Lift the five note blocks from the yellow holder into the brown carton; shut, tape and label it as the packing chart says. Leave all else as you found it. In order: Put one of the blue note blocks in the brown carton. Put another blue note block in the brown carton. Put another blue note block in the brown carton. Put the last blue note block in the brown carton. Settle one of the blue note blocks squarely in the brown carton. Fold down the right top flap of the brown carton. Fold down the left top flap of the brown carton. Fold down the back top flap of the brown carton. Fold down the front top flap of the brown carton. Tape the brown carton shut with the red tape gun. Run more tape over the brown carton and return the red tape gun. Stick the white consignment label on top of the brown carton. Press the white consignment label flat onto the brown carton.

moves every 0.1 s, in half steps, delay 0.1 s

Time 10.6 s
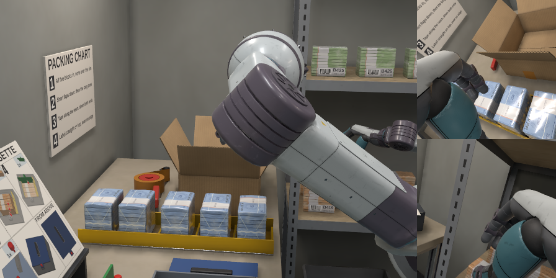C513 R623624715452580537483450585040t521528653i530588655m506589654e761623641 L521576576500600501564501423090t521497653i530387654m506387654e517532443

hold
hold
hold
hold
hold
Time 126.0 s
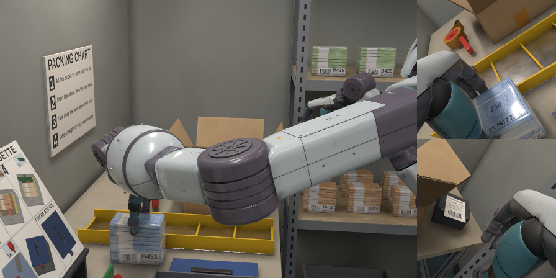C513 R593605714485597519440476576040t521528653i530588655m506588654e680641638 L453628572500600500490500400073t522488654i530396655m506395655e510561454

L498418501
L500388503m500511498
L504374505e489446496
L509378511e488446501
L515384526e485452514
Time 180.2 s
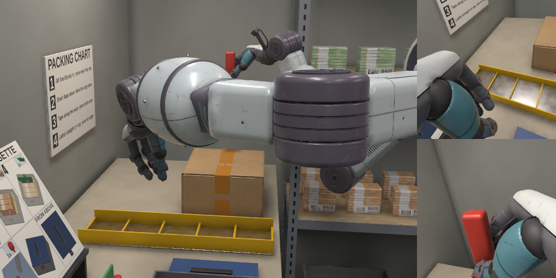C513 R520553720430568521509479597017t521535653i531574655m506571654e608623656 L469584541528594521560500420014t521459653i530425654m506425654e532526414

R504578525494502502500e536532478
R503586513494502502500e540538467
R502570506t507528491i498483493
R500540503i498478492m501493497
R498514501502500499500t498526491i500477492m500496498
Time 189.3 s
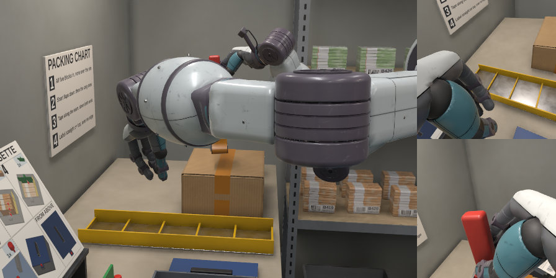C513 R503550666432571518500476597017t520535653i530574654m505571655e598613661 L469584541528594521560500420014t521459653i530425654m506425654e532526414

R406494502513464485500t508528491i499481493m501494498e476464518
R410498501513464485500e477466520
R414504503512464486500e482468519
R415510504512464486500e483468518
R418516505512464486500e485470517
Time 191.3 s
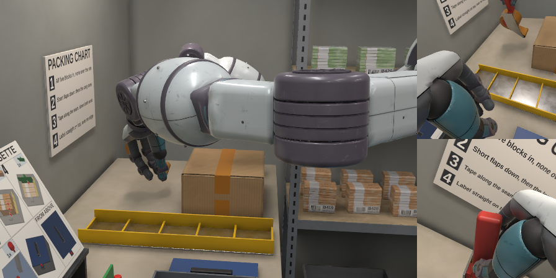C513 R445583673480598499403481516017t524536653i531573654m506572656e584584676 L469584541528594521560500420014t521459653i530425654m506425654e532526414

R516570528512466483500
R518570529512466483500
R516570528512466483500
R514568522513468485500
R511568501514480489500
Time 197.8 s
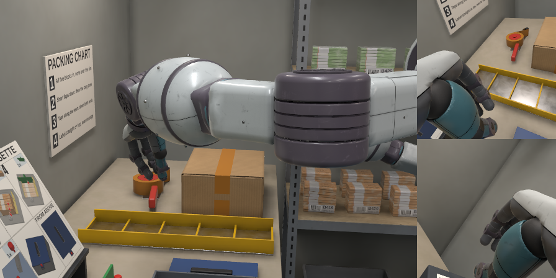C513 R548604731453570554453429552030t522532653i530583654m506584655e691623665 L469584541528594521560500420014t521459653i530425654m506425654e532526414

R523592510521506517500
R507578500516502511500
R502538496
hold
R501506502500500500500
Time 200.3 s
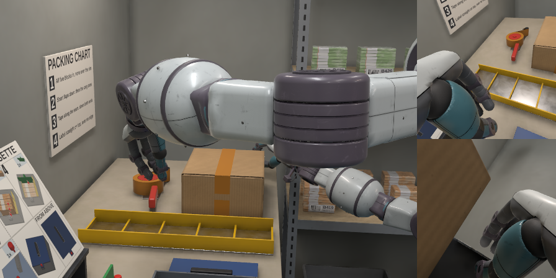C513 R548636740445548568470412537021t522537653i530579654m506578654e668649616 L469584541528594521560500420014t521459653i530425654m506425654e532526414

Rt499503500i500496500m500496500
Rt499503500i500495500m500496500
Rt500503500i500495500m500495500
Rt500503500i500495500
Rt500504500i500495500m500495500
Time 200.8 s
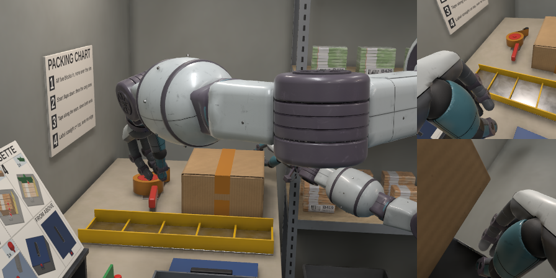C513 R548636740445548568470412537009t521541653i530571655m506570654e668649616 L469584541528594521560500420014t521459653i530425654m506425654e532526414

Ri500495500m500495500
Rt500504500i500495500m500496500
Rt500504500i500499500m500501500
Rt500504499i500497499m500498499
Rt501513496i500490496m500494497
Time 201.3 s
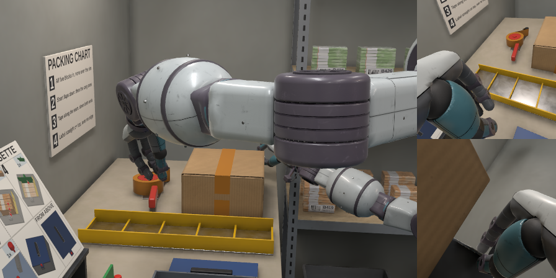C513 R549635740445548568470412537003t521545653i530568655m506568655e668649615 L469584541528594521560500420014t521459653i530425654m506425654e532526414

Rt502520492i499484493m500490495
Rt503523491i499482492m501489495
R500502500
R500490500498500501500t503520492
R500470500
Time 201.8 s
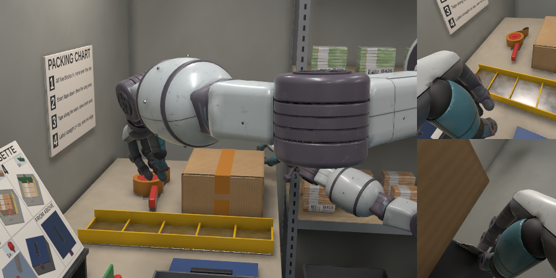C513 R548635740445547569470412536000t522549652i531565654m506567655e668649615 L469585541528594521560500420014t521459653i530425654m506425654e532526414

R500440500
R502414499i498487494e561472579
R502400499500500500500e561466592
R500402500
R499440498
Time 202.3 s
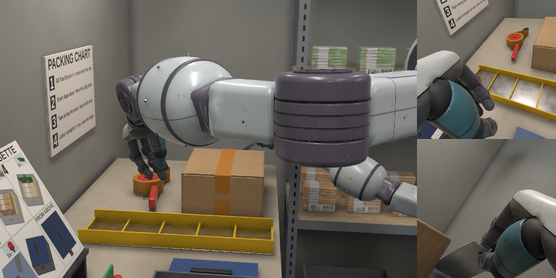C513 R549616740445547569471412537000t521549652i528563654m506565654e677644629 L469584541528594521560500420014t521459653i530425654m506425654e532526414

R497472500
hold
hold
R496466495
R487436487502496499500
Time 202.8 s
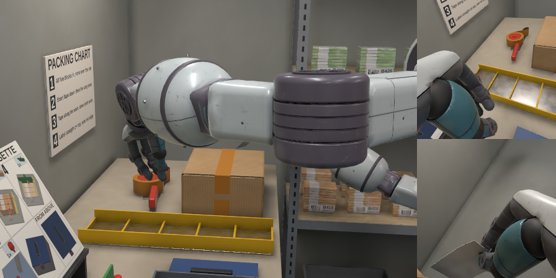C513 R548611740445548568470412537000t521549652i528563654m506565654e681641637 L469584541528594521560500420014t521459653i530425654m506425654e532526414

R468430469503480498500
R451450452506464495500
R439460441506456495500e548424609
R433462436506454495500e535418612
R432464434506454495500e522412611
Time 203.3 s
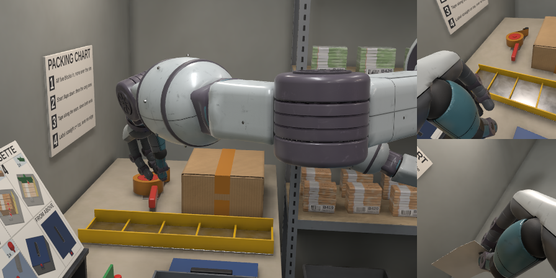C513 R537596728431546556460412525000t521549652i528563654m506565654e689630657 L469584541528594521560500420014t521459653i530425654m506425654e532526414

R433468436508454497500e512410607 L500502507500498500500
R438472439508452497500e504406600 L510504543503490500500
R446480443508452494500e497404595 L522508581506482501500
R454488447508450494500 L528510605508480501500
R461496452508448494500 L528512609508478501500
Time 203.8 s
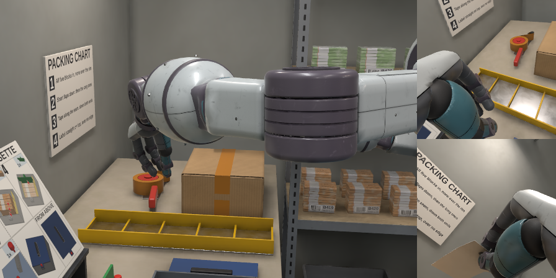C513 R521588711416547529451413500000t521549652i528563654m506565654e691608682 L471585551526593525566502425014t521459653i530425654m506425654e529525417

R466496453506446495500 L528510609510478503500
R469498453506448495500 L529510607511476501500
R472504453508448494500 L529510607510476500500e454502565
R473506458508448494500 L529510607510478500500e452508572
R474504459508448494500e434456535 L528512609510478503500e451520578
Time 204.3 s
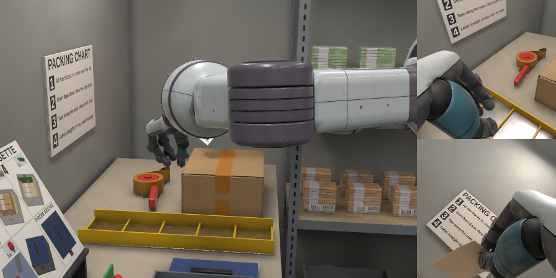C513 R512589696413550494454416471000t521549652i528563654m506565654e684586700 L478588579520591537580507440014t521459653i530425654m506425654e518525431

R473510458507448492500e423482524 L528520609510476503500e452536582
R470506455508446491500e412492517 L528516609510478503500e454542588
R470506455510448493500e404494513 L529520607508478501500e457546596
R470506455510448493500 L529526604508478501500e461550600
R469506453507448492500 L530526605510480503500e468554606
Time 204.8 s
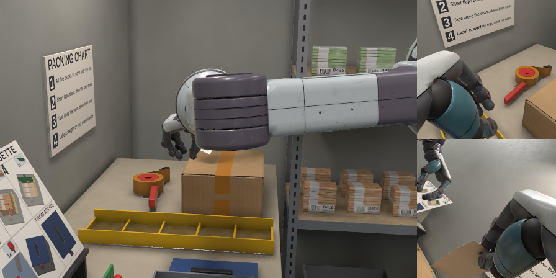C513 R505591684426555462468421447000t521549652i528563654m506565654e664580706 L484592607512588546589511457014t521459653i530425654m506425654e506533453

R466506453508448491500 L530528605510480503500e471556610
R465506451510448493500 L529528607508480501500e478556615
R467508450510448493500 L529532607508478501500e484556621
R468504452508452494500 L528528599508480501500e492550614
R478502469506468495500 L520518565506486501500
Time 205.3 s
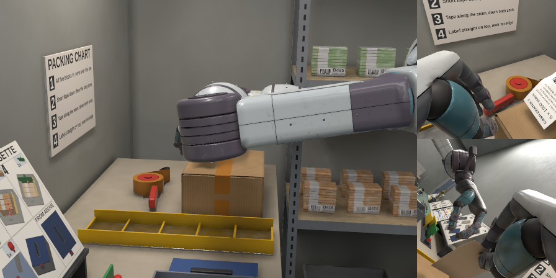C513 R499592671452562439492427432000t521549652i528563654m506565654e635581703 L491599634502585553595514474014t521459653i530425654m506425654e499545481

hold
hold
L505498496501500502500
hold
L498502501
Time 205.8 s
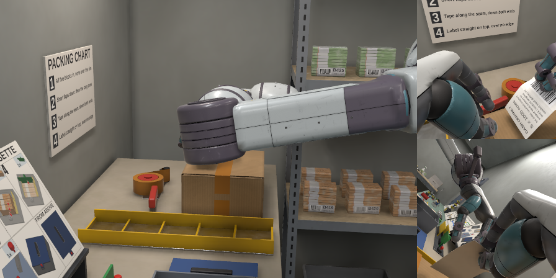C513 R497592668459564436498429430000t521549652i528563654m506565654e624580701 L493600639500584555596515478014t521459653i530425654m506425654e499550490

hold
hold
hold
L500498500
Rt502519493m500491495 L498500501
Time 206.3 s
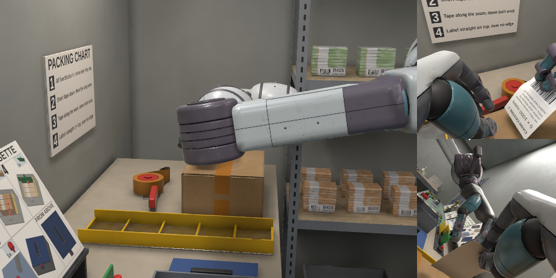C513 R497593668459564436498429430000t521549652i528563654m506565654e624580701 L492600640500584555596515478014t521459653i530425654m506425654e499550490

hold
hold
hold
R498504497497500490500
R495510496494502482500
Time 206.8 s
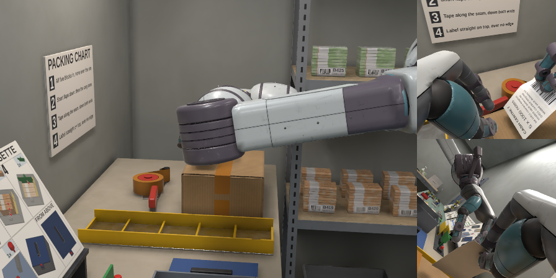C513 R497593668459565436497428430000t521549652i528563654m505564654e624580701 L492600640500584555596515478014t521459653i530425654m506425654e499550490

R494522499495502486500
R498534504498502494500 L500502503
R503540513500500497500 L502512519
R504538525502500499500 L502520536
R504538525503500500500 L504528548e501516547
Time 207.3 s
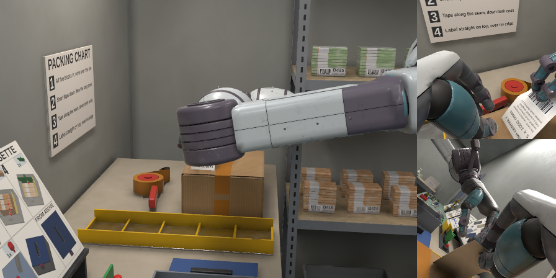C513 R497600669464566434490427432000t521549652i528563654m505564654e622581700 L492602642500584555596515478014t521459653i530425654m506425654e499551492

R502542519 L504528548e502516549
R500544510502500499500 L503532540e504518542
R501542504 L502534529e504522532
R501526502 L502536519e505524524
L501540512e505526514
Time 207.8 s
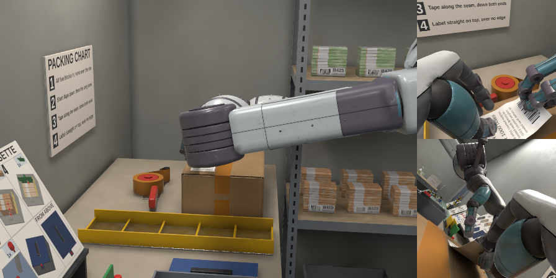C513 R497611673464567435490428432000t521549652i528563654m505564654e621584698 L493609652500584555596515478014t521459653i530425654m506425654e500555503

L502536506e506522508
L501530502e505518504
L500520497e503512500
Lm500499501
R498502501
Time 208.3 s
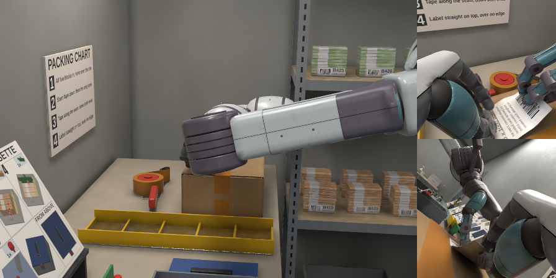C513 R498611673464567435490428431000t521549652i528564654m505564654e621584698 L493615653499583555596516478014t521459653i530425654m506425653e501559505

L500518500m499499502
hold
hold
R496498501
Rt501519492
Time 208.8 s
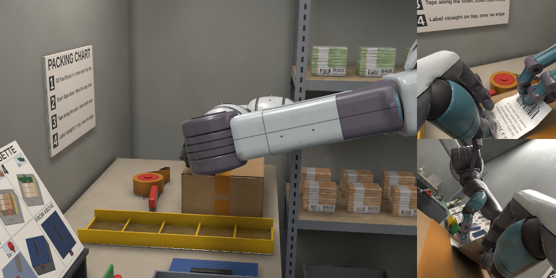C513 R498611673464567435490428431000t521549652i528564654m505564654e621584698 L493615653499583555596516478014t521459653i530425654m506425653e501559505

R496498501 Lm498498503
hold
hold
Lm499498503
Rt500509497i501493497m501496498
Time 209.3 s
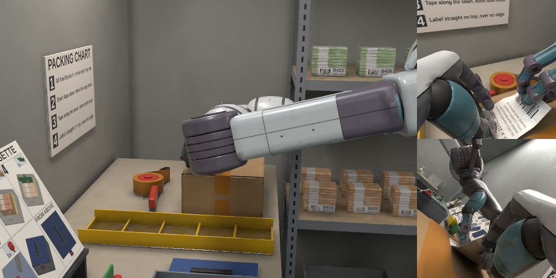C513 R497611673464567435490428431000t520549652i528564654m505564654e620584698 L493614653499583555596516478014t521459653i530425654m506425654e501559505

Rt500500501i500499500m500499500
Rt500499500i500501500m500501500
hold
Rt500500499i500501499m500501499 Lm499497503
Rt500499500i500501500m500501500
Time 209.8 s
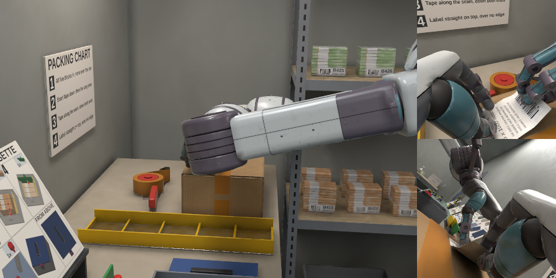C513 R497611673464567435490428431000t521547652i528565654m505566654e620584698 L493614653498583555596516478014t521459653i530425654m506425654e501559505

Rt500495500i499506500m500506500
Rt500491501i500509501m500509501
Rt500490501i501507501
Rt501492501i502504501 Lm500496503
R497500510t501492501i501504500m501504500
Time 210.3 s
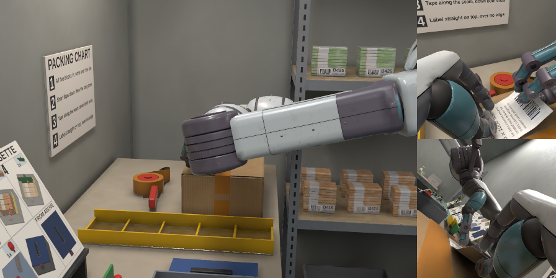C513 R497611673464567435490428431014t521539653i528573654m505574654e620584698 L493614653498583555596516478014t521459653i530425654m506425654e501559505

R501500524t501490500i501507500m501507500
R501500537t500487500i500510500m500509500 Lm499496503
R504498548t499486499i500511500m500510500 L497522500
R500486536500502500500t499492500i500511500m500510500
R492462519500504500500t500494500i500511500m500511500
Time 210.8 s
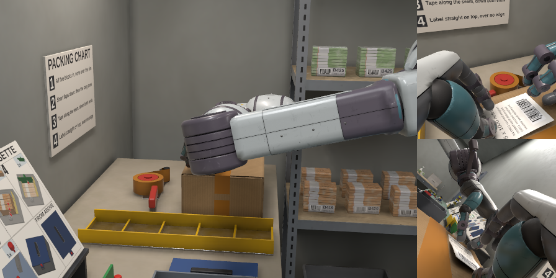C513 R498610680464567435490428431044t522522653i530586654m506586655e619583698 L493614653499583555596516478014t521459653i530425654m506425655e500559505

R486440508500508500500t500494500i500510500m500510500 L500520507m498495503
R485436504502508499500t500497500 L502516519
R487440503500508500500t500499500 L503516530
R486444501500508500500t500502500 L506514544e505506539
R486448501498510501500 L505514549500500497500m500494503e506506544
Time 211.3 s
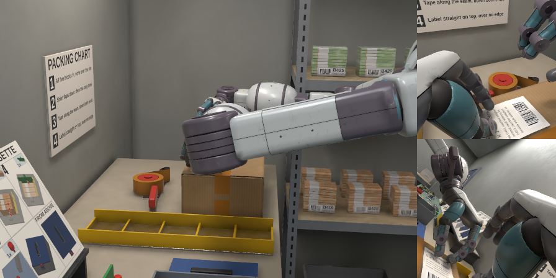C513 R495595680460567438486428432061t521516653i530598654m506598655e621578701 L493614656499584555596516478013t521459653i530425654m505426654e501560507

R487450500498510501500 L505514549e508508544
R488452497498508501500 L507514548m500493504e510510546
R487450493500508500500 L507514548e510508546
R485452494500508500500 L507516548e511510544
R486452495500508500500 L505516549m500494503e511510544
